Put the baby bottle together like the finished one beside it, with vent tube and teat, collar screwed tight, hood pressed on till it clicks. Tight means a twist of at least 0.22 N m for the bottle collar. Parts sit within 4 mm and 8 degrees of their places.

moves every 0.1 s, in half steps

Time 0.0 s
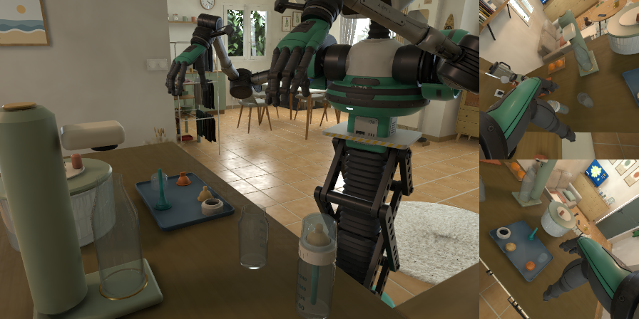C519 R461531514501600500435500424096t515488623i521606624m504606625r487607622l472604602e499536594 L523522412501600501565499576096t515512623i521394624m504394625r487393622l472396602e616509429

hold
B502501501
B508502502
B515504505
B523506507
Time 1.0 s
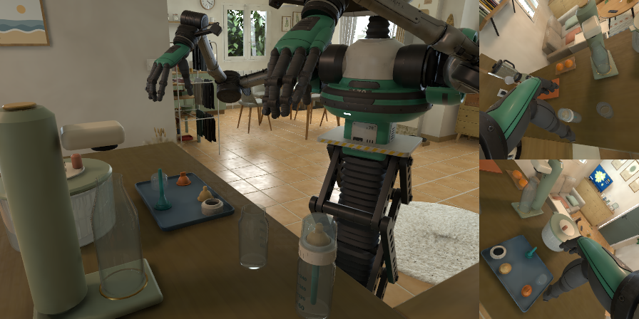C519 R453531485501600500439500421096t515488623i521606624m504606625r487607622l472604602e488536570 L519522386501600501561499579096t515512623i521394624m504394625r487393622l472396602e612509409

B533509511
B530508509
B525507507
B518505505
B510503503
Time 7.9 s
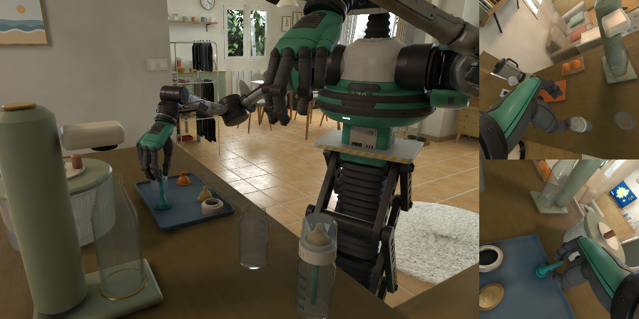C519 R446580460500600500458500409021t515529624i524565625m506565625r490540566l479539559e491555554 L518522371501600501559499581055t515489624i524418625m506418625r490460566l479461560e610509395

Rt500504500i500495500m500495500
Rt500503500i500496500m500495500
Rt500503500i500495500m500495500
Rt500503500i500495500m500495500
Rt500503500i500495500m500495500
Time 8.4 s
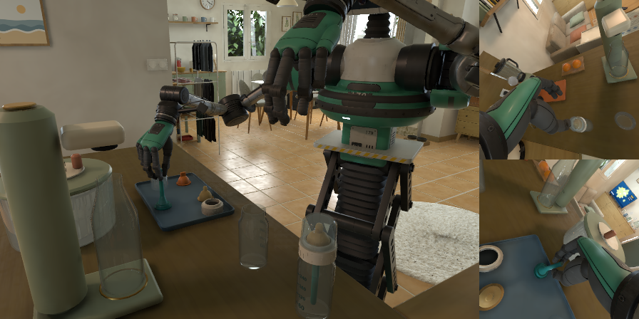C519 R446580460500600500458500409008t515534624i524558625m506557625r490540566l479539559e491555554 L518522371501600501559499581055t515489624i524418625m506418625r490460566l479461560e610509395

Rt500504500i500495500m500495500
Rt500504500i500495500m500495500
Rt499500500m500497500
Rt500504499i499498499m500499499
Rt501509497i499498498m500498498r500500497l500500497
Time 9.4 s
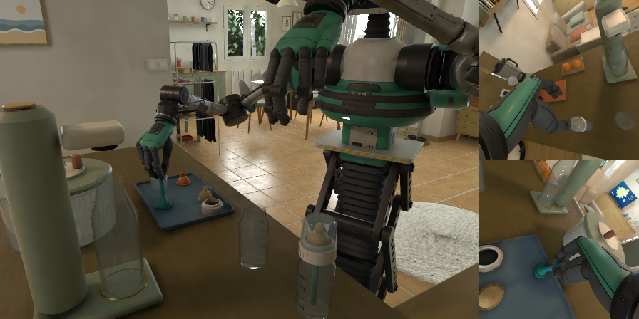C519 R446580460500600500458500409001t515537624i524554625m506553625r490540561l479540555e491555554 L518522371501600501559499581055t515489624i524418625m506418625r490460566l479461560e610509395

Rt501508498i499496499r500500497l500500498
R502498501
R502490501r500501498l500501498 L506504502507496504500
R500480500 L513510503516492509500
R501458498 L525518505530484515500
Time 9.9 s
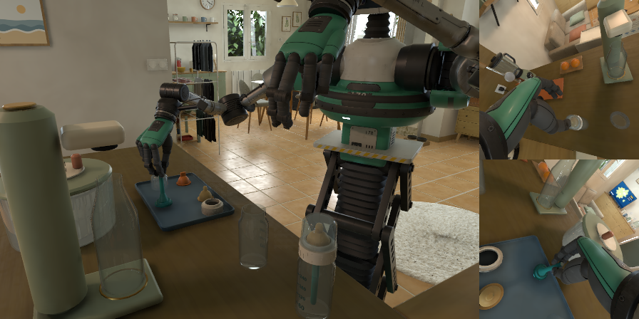C519 R446577460500600500458500409001t516537624i524554625m506553625r491541558l479541552e491555554 L519523372496600509555495583055t515489624i524418625m506418625r490460566l479461560e611511394

R504440495501500498500r499501499l500501499 L532524509540478521500
R515432486499506489500 L538530511547474525500
R529438475500512476500 L541532511550474527500
R548454462498520462500r500501499 L542532512552474526500
R561470450498528451500 L541534514552474526500
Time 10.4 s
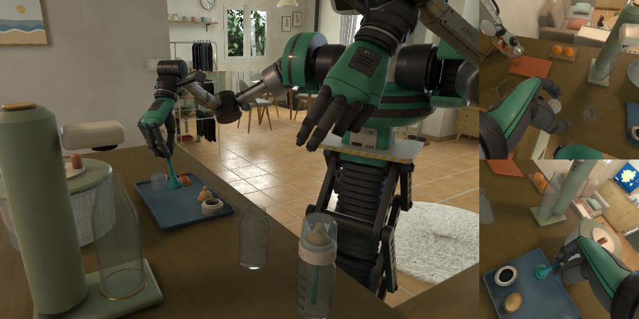C519 R455563454521598498450509414001t516537624i524554625m506553625r490542556l478542551e486551547 L528531377468583545539468587055t515489624i524418625m506418625r490460566l479461560e624524392

R568480442497530442500 L539536515552474526500e570558504
R571480442497530442500 L539536515550474527500e576556510
R572482443497532442500 L539534515550474527500
R574482445497532442500 L540536518552474526500
R572482443497530442500 L540536518552474526500
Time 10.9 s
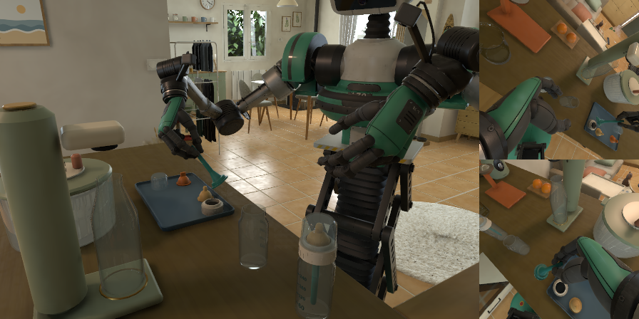C519 R475557438565574484440537429001t516537624i524554625m506553625r490542556l478542551e487557531 L537539382438546564530439573055t515489624i524418625m506418625r490460566l479461560e644540395

R572484443497530442500 L540538518550474527500
R574484445498532443500 L538538520549476526500
R575486446498532443500 L534536521547476525500
R577484444497530442500 L519528524540480521500
R578486446497530442500 L502522525530486515500
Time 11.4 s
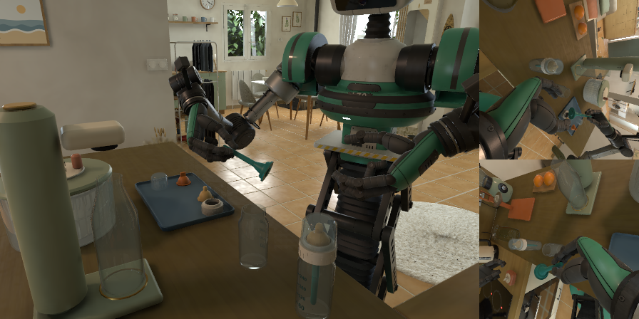C519 R496551422586533462450566444001t516537624i524554625m506553625r490542556l478542551e495566520 L544546387419505558532420551055t515489624i524418625m506418625r490460566l479461560e664551406

R577486447498530443500 L482512527516492509500
R570488449497528448500 L469504526
R554490462498522459500 L471500522
R536494476499516473500 L480500514
R518496489499508486500 L489500507
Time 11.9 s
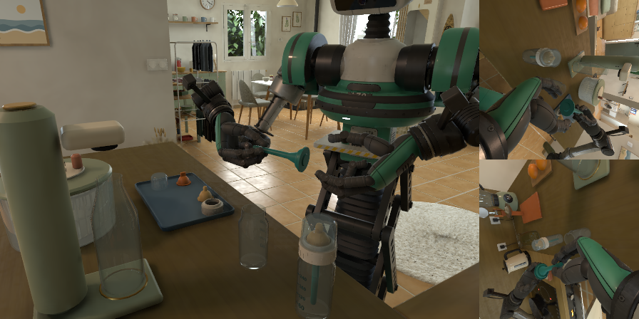C519 R511547411583501444467581452001t516537624i524554625m506553625r490542556l478542551e508575515 L538547392417500556533419548055t515489624i524418625m506418625r490460566l479461560e662554408

hold
hold
hold
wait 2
R502502501
hold
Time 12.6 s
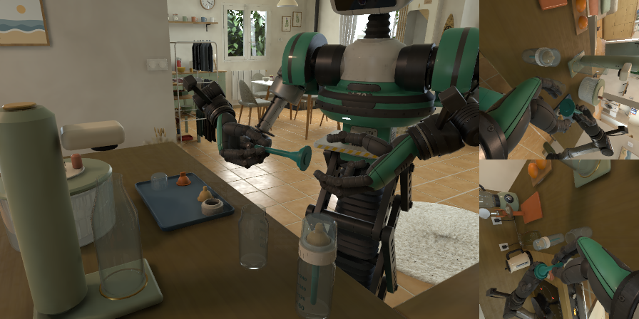C519 R511547411583500444468581452001t516537624i524554625m506553625r490542556l478542551e509576515 L538547392417500556533419548055t515489624i524418625m506418625r490460566l479461560e661554408

hold
hold
L495502503
L489506507
L480508512
L474510515501498498500
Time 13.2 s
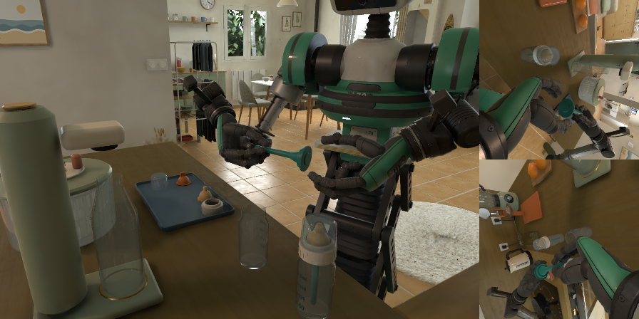C519 R511547411583500444468581452001t516537624i524554625m506553625r490542556l478542551e509576515 L535548394417500556533419548055t515489624i524418625m506418625r490460566l479461560e660555407

L473508516
L477502515
L485500511
L491500508
hold
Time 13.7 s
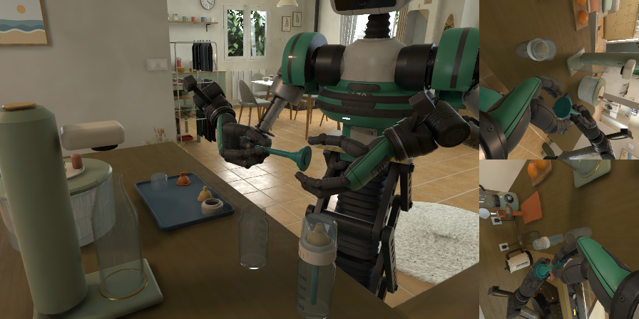C519 R511547411583500444468581452001t516537624i524554625m506553625r490542556l478542551e509576515 L531549397417500556532418548055t515489624i524418625m506418625r490460566l479461560e656557407

hold
hold
Lt500495500i500505500m500505500
hold
Lt500495500i500505500m500505500
Lt500496500i500505500m500505500
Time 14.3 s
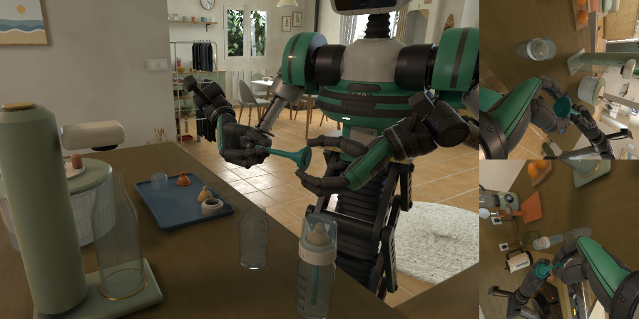C519 R511547411583500444468581452001t516537624i524554625m506553625r490542556l478542551e509576515 L531549397417500556532418548046t515484624i524423625m506423625r490460566l479461560e655557407

Lt500496500i500505500m500505500
Lt499500500i500501500m499500500
Lt500495499i500501499m500501499r500500499l500500499
Lt500492499i500502499m500502499r500500497l501500497
hold
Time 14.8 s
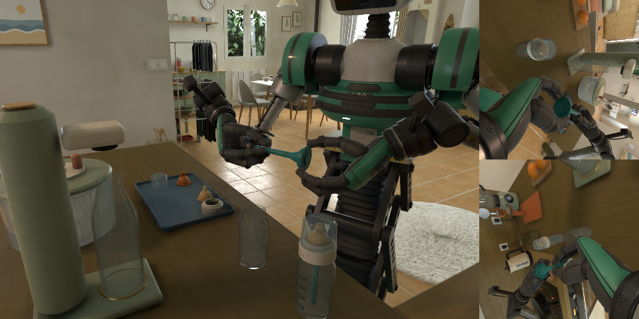C519 R511547411583500444468581452001t516537624i524554625m506553625r490542556l478542551e509576515 L531549397417500556532418548043t515482624i524425625m506425625r490460564l479461558e655557407

Li499504500m500504500r500500497l501500497
Lr500500497
Lm500504499r500500497l500500498
Lt501493499r500500497l500500498
Rt500504499i499498499m500498499
Rt500499500i500499500m500499500 L500500500499500502500r500499498l500499498
Ri500501500m500501500
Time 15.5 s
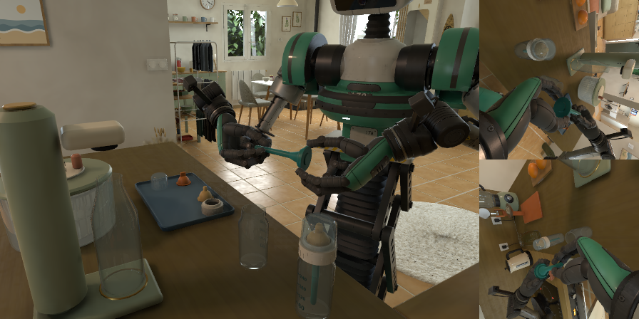C519 R511547411583500444468581452003t516536625i525554626m506554626r490542556l478542551e509576515 L530549397417500556532419548042t515483624i523425625m506425625r490460559l479460553e655557407

Rt500499500i500502500m500502500
Rt500498500i500503500m500503500 Lr499499499l500499499
Rt500497500i500503500m500503500 L500498500501500498500
Rt500492500i500509500m500510500r500500503l500499501
Rt500488500i500514500m500514500r500499504l500498505
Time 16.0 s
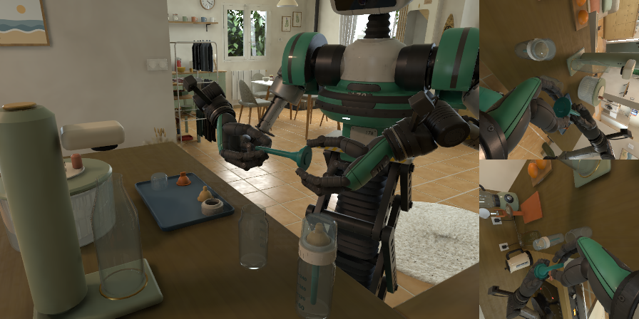C519 R511547411583500444468581452017t516530625i524562626m506562625r490542558l478541552e509576515 L531549397417500556532418548042t515483624i523425625m506425625r490459558l478459552e655557407

R495500503t500484500i499517500m500517500r500497504l500499504
R484500510t500485500i499515500m500515500r500499505 L503500500
R469500524500498503500t500491500r500500504l500500502 L504500498498500499500
R452502538500496506500r500501503 L507498495497500497500
R444508550498490517500r500500502 L504494493491502492500
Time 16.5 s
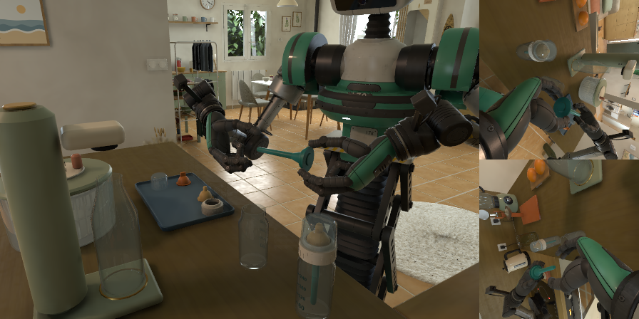C519 R503548417584503446466580451051t515514625i524580626m506580625r490541564l478540557e506575518 L532549396417503556531419549042t515483624i523425625m506425625r490459558l478459552e656556407

R449516556500482531500r500500502l501500502e472484529 L495490493480506486500
R459522557498474543500 L481486494468512476500
R465524557497468550500r500500501 L470482498459514468500
R468528556496466554500l500499501 L463480500454516461500
R469528558497466556500 L459480502453516460500
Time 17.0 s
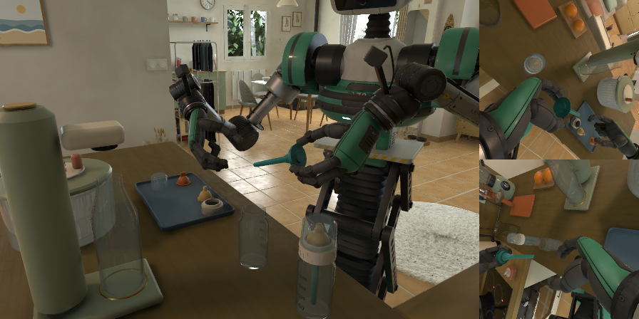C519 R493556433586538467450560438051t515513625i523580626m506580625r490540566l479539559e498570527 L526547395430542558518432571042t515482624i523425625m506425625r490459558l478459552e643548399

R472528560497464556500 L458478503452516461500
R474528562497464556500 L459480505452516461500
R475528560497466556500 L461480506452516461500
R475528560497466556500 L459482507452518461500
R476528559497466556500 L459482507452518461500
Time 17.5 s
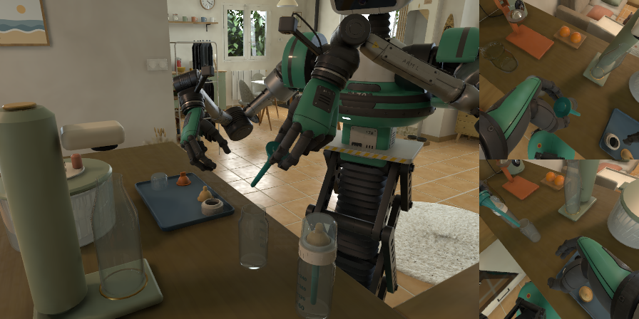C519 R485565450563577489449531420051t515513625i523580626m506580625r490540566l478539559e495564541 L516544396461584538512463592042t515482624i523425625m506425625r490459558l478459552e618531394

R476530559497466556500 L457484508452516461500e412430517
R478530560499464554500 L458484509452516461500e415430525
R478532563499464554500 L458486509453516463500e423424532
R479534561497466553500 L465494507459514468500e439432532
R481536560497466553500 L475504505468510476500e455456528
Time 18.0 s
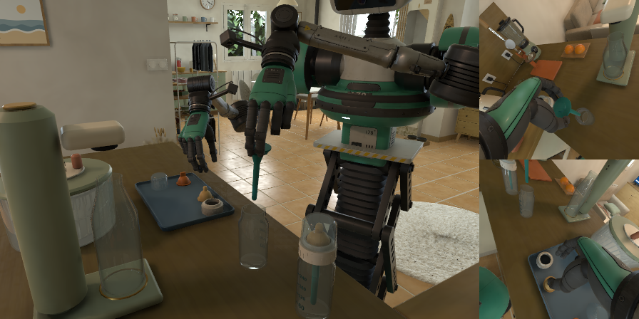C519 R477575466520598500466507406051t515513625i523580626m506580625r490540566l478539559e500562559 L507542396496600504519497598042t516483624i523425625m506425625r490459558l478459552e597512401

R484544549498472546500 L485512503479506485500
R489554535500480531500 L493514502
R494556519500488518500 L497510500
R499546507 L501506498
R499530502
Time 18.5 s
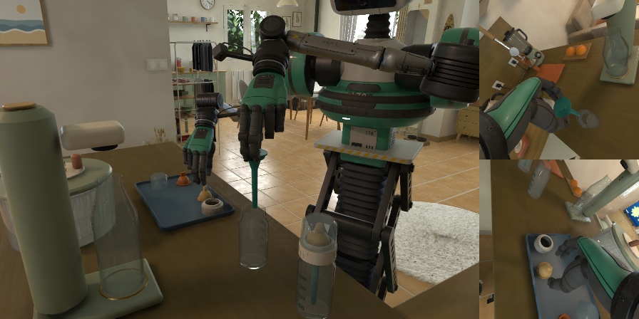C519 R474587473499600500478500402051t515513625i523580626m506580625r490540566l478539559e511564569 L506544396500600497521503598042t516483624i523425625m506425625r490459558l478459552e594511403

R500514500
Lt499493499r500499500
hold
L500500500
R500498500
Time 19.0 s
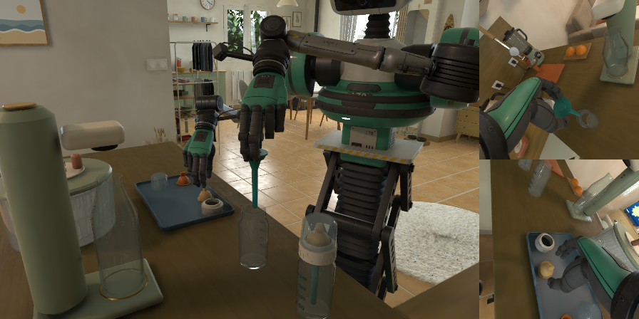C519 R474589473500600500478500402051t515513625i523580626m506580625r490540566l478539559e512564569 L506544396500600497521503598042t514482624i523425625m506425625r490458558l478459552e594511403

hold
R500496500
hold
hold
hold
R500508500 L502502504
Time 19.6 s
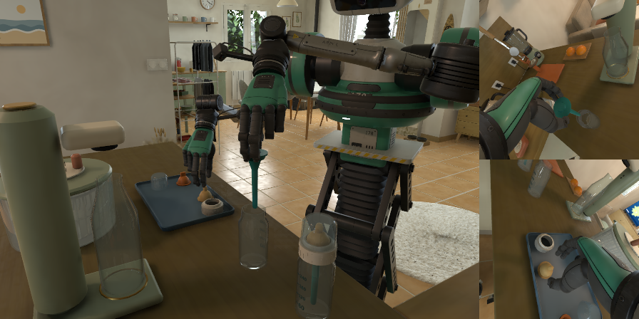C519 R474588473500600500478500402051t515513625i523580626m506580625r490540566l478539559e511564569 L506544396500600497521503598042t514482624i523425625m506425625r490458558l478459552e594511403

R500518500 L501508508
R502530501 L501524511t501493499
R502538501 L501542511
R502538501 L502560507
R499534502 L502570501
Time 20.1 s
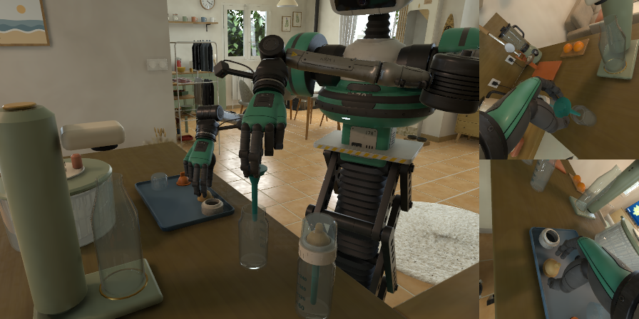C519 R474597473500600500478500402051t515513625i523580626m506580625r490540566l478539559e514566570 L506554399500600497521503598042t515483624i523425625m506425625r490458558l478459552e594515403

R500524500 L500576500
R500516500 L500572500e506526500
L502554501
L502532501
L502516501
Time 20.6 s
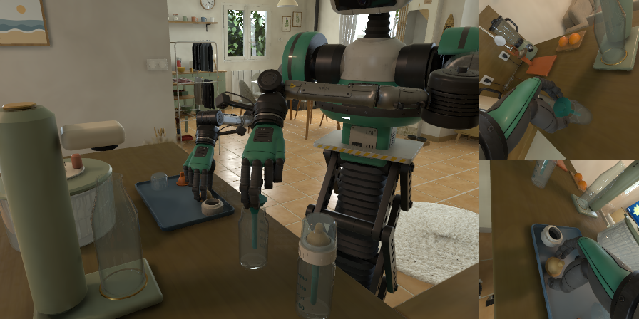C519 R474600473500600500478500402051t515513625i523580626m506580625r490540566l478539559e515566570 L506569399500600497521503598042t515483624i523425625m506425625r490458558l478459552e595522403

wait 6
L500498497
hold
L500498500
hold
hold
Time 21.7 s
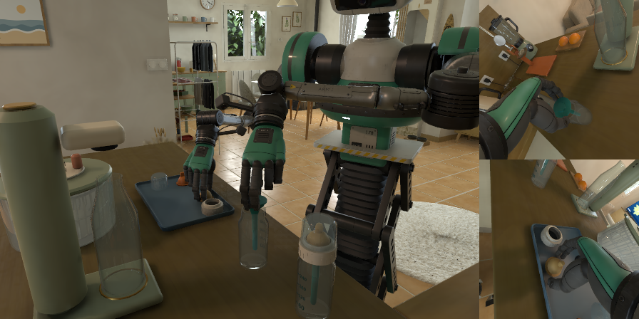C519 R474600473500600500478500402051t515513625i523580626m506580625r490540566l478539559e515566570 L506569398500600497521503598042t515483624i523425625m506425625r490458558l478459552e595522403

L499502502
L499504502
L500506503t502493499
L500506503
L500508503
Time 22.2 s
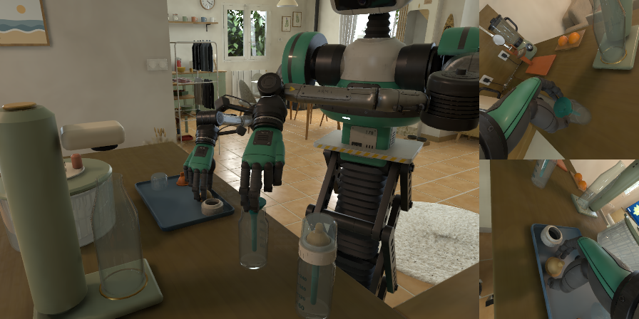C519 R474600473500600500478500402051t515513625i523580626m506580625r490540566l478539559e515566570 L506570399500600497521503598042t516483624i523425625m506425625r490458558l478459552e595523403

L500508500
L500510500
L500510500
L500508500t499493499
L500504500
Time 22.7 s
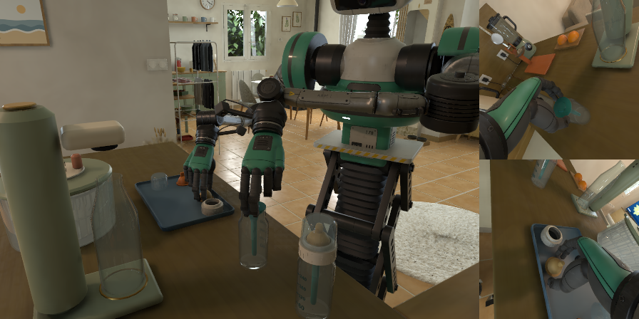C519 R474600473500600500478500402051t515513625i523580626m506580625r490540566l478539559e515566570 L506572399500600497521503598042t516482624i523425625m506425625r490458558l478459552e595524404

hold
hold
Rt500503500i500497500m500497500 L502500501500502500500t500495500m500502500
Rt500505500i500495500m500495500 Lt500498500i500501500m500501500
Rt499505500i500495500m500495500 L500500500t500501500i500499500m500499500
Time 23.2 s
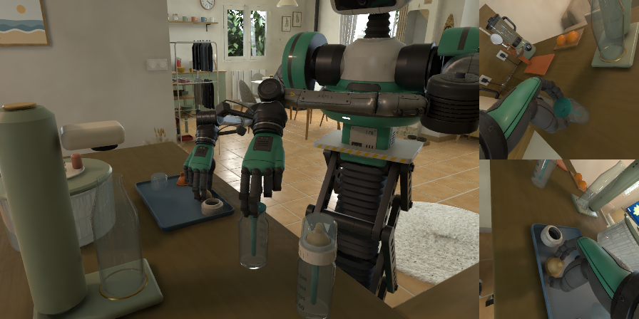C519 R474600473500600500478500402044t516517625i523576626m506576625r490540566l478539559e515566570 L506573399500600497522503598043t515483624i523425626m506425625r490458558l478459552e595524403

Rt499505500i500495500m500495500 Lt500501500i500498500m500499500
Rt500504500i500494500m500495500 Lt500502500i500498500m500498500
Rt500505500i500494500m500495500 L500498500t500502500i500497500m500497500
Rt500505500i500494500m500495500 L500490500t500505500i500494500m500494500r500500501l500500501
Rt500505500i500494500m500495500 L503480500t500510500i500489500m500489500r500500503
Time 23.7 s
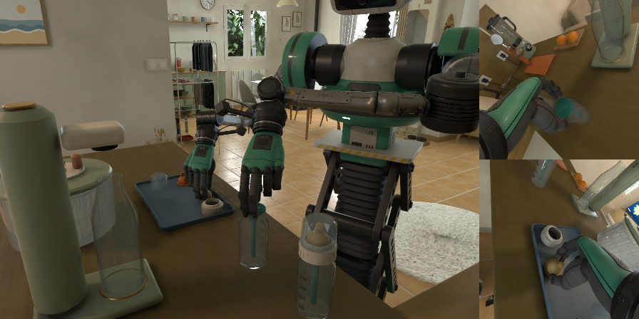C519 R474600473500600500478500402031t515522625i524568626m506569626r490540566l478539559e515566570 L506571399500600497522503598054t515488624i524419626m506419625r490458558l478459553e595524403

Rt500500499i500499500m500495500 L513476498502500507500t500514500i500486500m500486500r500500504l501502505
Rt501505499i500497499m500499499 L528476492504498517500m500489500r500500504
Rt501511498i499496499m500498499r500500498l501501499 L549486486509498529500r500500502l500500503
Rt501514497i499495498m500497498r500500497l501500497 L561500484513500537500r500500502l500500503
R503492500t501512498r500500497l501500497 L562514482515500544500l500500502e625532462
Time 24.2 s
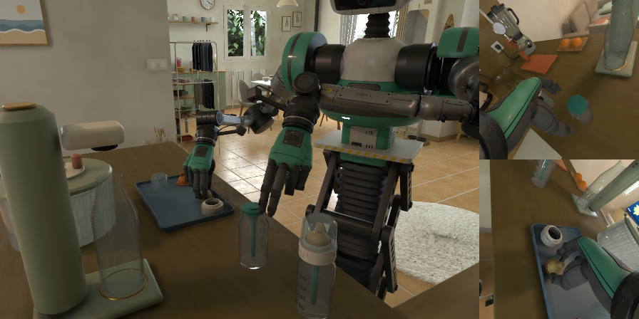C519 R474600473500600500478500402028t515524624i524568625m506568625r490540564l479539557e515566570 L515568396477597504521501598079t515500624i524407626m506406625r490458563l478461558e611527396

R501480498i499493498m500495498r500500497 L551526486515500547500r500500502
R501458496r500500497l500500498 L532542493515500547500r500501501l500500501
R503440490r500500497l500500498 L514554499515500547500r500501501
R512430474500502500500t500511498r500500497l500501498 L506564500515500547500
R520426452498504499500r500500497l500501498e451496458 L503566500515500547500r500501501l501500500
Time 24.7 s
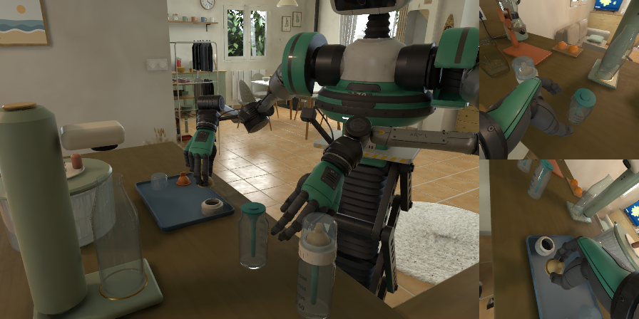C519 R475586469500600500477500403027t515525624i523567625m507567625r490540559l479540554e510564568 L520580395438577515521497598079t515501624i524407626m506406625r490459565l478461559e637539394

R531434424l500501498e440496435 L496562502513500540500
R539442405500504500500m499495499r500501498l500501498e435496416 L489554504510500532500
R543448397500504500500e440498398 L478538505506500521500
R542450396498504499500e454502384 L467528508
R543450395498504499500t501511497i500494499r499501499l500501499e468504375 L462520510500500503500
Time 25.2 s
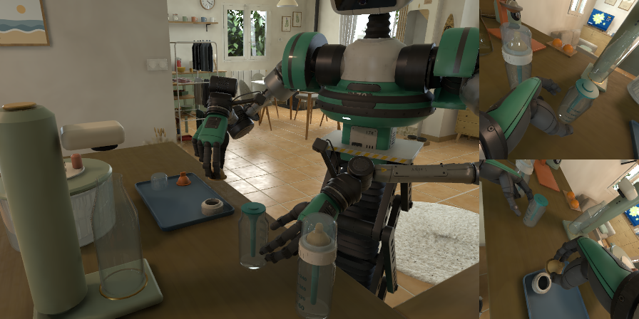C519 R485573447500600500474500403026t515525624i523566625m506566625r491541557l478541552e495564545 L515591397424562520522495597079t515501624i524407626m506406625r490460566l479461559e640550400

R543448395498506499500 L464516508
R546450394 L474512506
R546450394497504500500r500502499 L483506504
R545460399 L493502502
R542472402499504502500
